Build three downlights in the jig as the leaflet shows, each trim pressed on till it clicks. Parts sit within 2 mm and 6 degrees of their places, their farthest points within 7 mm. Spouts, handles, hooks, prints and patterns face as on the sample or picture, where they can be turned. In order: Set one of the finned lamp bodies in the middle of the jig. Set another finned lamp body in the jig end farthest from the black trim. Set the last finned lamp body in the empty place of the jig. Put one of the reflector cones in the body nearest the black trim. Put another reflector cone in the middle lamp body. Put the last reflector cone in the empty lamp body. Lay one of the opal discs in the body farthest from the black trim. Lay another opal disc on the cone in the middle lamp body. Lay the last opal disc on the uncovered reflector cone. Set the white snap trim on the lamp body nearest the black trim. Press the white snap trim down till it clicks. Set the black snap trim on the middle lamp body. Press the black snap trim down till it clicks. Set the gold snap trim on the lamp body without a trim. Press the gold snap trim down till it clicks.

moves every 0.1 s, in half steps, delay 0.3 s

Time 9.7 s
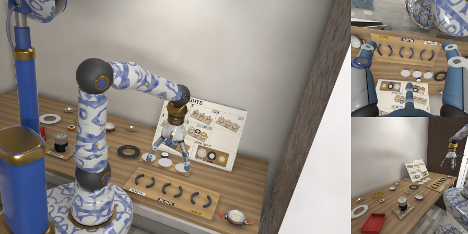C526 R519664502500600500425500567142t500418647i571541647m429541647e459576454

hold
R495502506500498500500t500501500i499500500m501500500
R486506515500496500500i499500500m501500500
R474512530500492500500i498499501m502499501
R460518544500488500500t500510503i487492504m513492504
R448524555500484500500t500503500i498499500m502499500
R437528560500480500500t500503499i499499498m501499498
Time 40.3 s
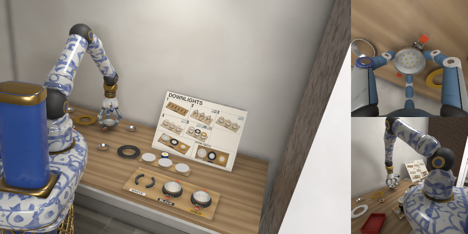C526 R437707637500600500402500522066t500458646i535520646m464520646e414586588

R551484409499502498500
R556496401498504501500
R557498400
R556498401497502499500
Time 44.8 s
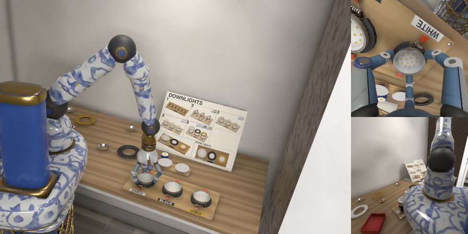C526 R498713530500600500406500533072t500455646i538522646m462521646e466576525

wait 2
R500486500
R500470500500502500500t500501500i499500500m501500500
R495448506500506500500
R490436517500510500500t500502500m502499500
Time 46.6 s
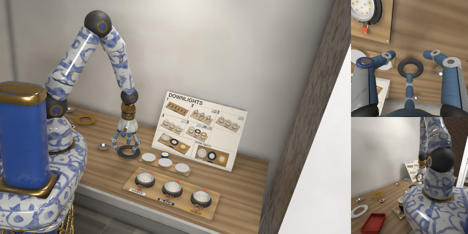C526 R470698564501600500418501557068t500458647i536521647m464521647e440562545

R419510563501518502500t500503500i496497500m504498499
R427522553500518500500t500508499i491494498m510494498
R449540535500514500500t500502500i498499500m502499500
R471554522501512502500t500499501i502501501m497501501
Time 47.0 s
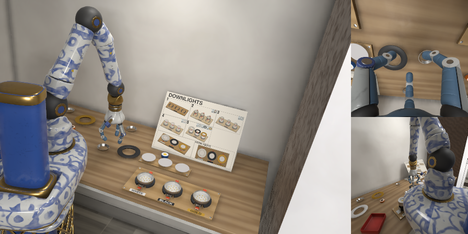C526 R455698578501600500423501564063t500460646i534520646m467519646e429562554

R487550509501508502500i505503501
R497534502501504502500t500498500
R499516498
hold
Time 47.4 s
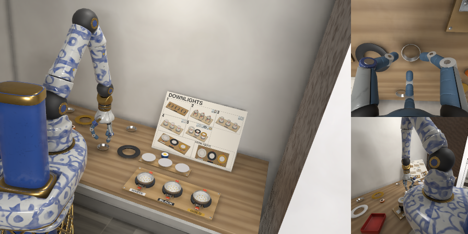C526 R440706589500600499432501573054t500464646i530517646m471517646e425567566

hold
R500500500
hold
hold
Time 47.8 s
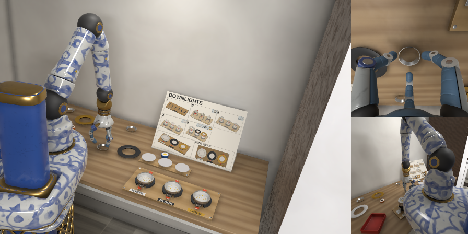C526 R440711589500600500434500575060t500462646i533519646m467519647e428570569

hold
R499514503
R501526504
R501530504
R499524503
R500514500
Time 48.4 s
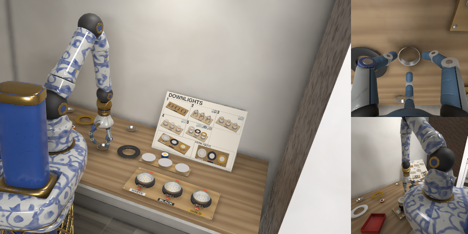C526 R440712589500600500433500575060t500462646i533519646m467519647e428571570

hold
hold
Rt500502500i498499500m503499500
Rt500508500i493496500m508496500
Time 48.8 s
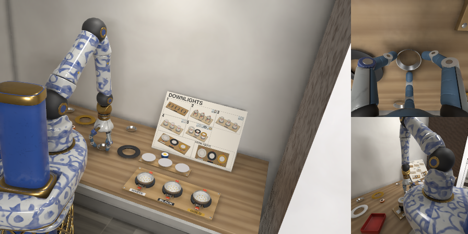C526 R440717590500600500433500575060t500462646i533519646m467519647e431575574

Rt500512500i490494500m511494500
Rt500503500i499499500m502499499
Rt500502499i496498499m505497498
Rt500503498i494497497m506496497
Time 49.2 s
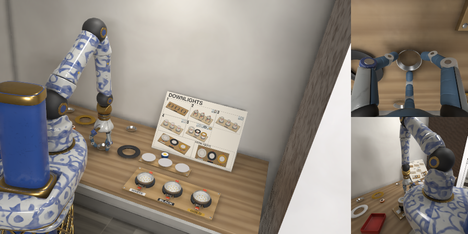C526 R440717590500600500433500575052t500466647i530517646m471517647e431575574

Rt500506498i492496498m508495498
Ri492496498
Rt500504499i493496498m507497498
Rt500504499i492496497m508496497
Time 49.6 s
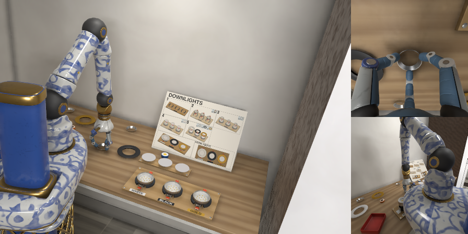C526 R440717590500600500433500575044t500469646i526515646m475514646e431575574

Rt500505499i491495497m509496497
R499500498
R500488500
R500470500m509496497
R503446498
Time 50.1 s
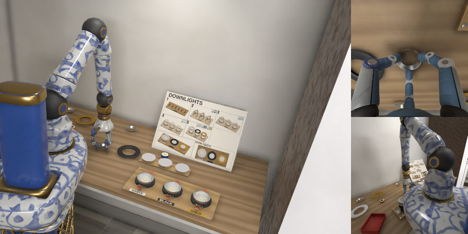C526 R440717590500600500433500575041t500471645i525514645m475513646e431575574

R510430493
R525428483
R544438469e489460442
R563464454e513478455
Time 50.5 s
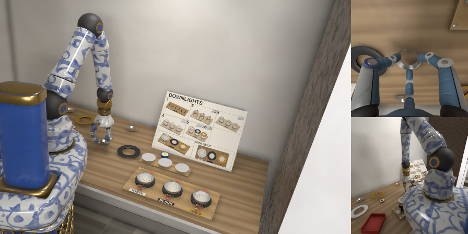C526 R440708589500600500433500575041t500471646i525514646m476514646e428570569

R577486442
R584498432
R583500426
R580500423
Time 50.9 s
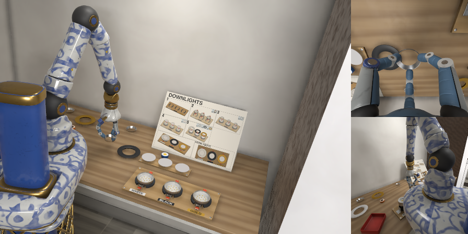C526 R451698581500600500433500575041t500471646i525514646m476514646e426562557

R579500421
R576500421
R576500421
R575500419
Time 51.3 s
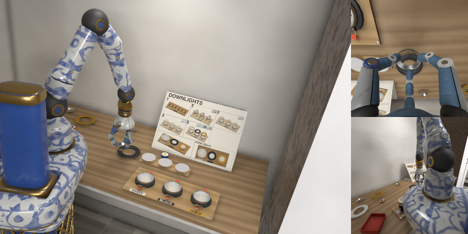C526 R469698566499600500433499575041t500471646i525514646m476514646e437562548

R573500416
R567504415
R561508419
R545526435499502498500
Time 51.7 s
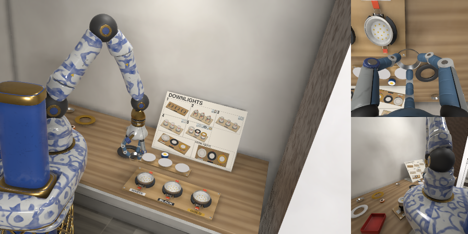C526 R485698548499600500433499575041t500471646i525514646m476514646e447564538

R530540455
R516540477
R505530494
R500518500
